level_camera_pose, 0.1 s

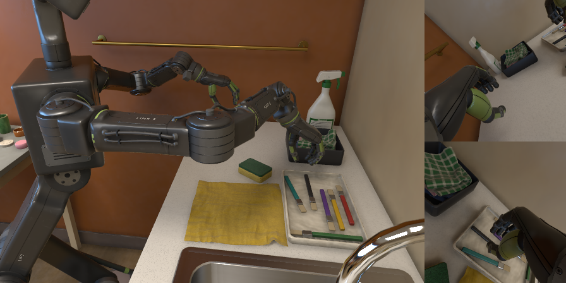R 268 472 812, -1 100 0, 100 1 3, 21, tips 15 31 123, 21 65 125, 4 69 125, -12 67 122, -27 70 109. L 58 416 1112, 35 94 0, -94 35 1, 41, tips 15 -19 124, 21 -75 125, 4 -75 125, -13 -76 122, -28 -77 109. Base. Camera 1483, 0 46 89, 100 0 0
R567618453499600500600501503021t500500500i500500500m500500500r500500500l500500500 L514604528535594500406535501041t500500500i500500500m500500500r500500500l500500500 B500500500

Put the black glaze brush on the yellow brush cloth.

R569622449499600500600501498018t500499500i500499500m500499500
